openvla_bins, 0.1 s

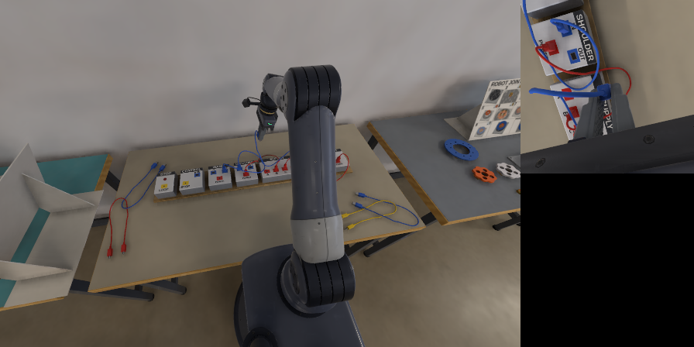R 1 -165 832, -21 61 77, -21 -80 57, 12. Base. Head -10 54. Camera 770, 0 -59 -81

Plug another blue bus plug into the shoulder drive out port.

121 144 128 127 118 136 0 128 128 128 128 128
